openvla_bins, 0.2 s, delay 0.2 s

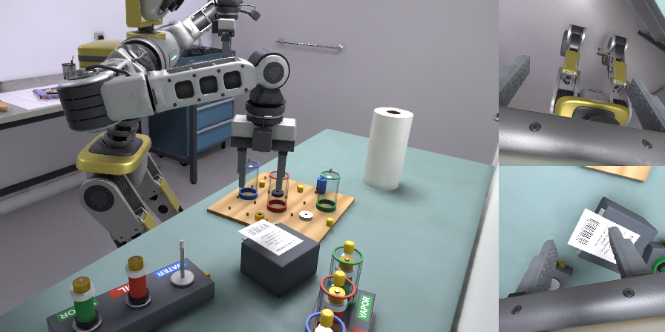R 21 30 750, -5 92 40, 99 8 -8, 58. L -70 -326 1231, -4 92 39, 0 39 -92, 110. Base. Camera 476, 5 -92 -39

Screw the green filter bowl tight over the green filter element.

155 119 154 130 87 111 134 128 128 128 128 128 128 255 128 128 128
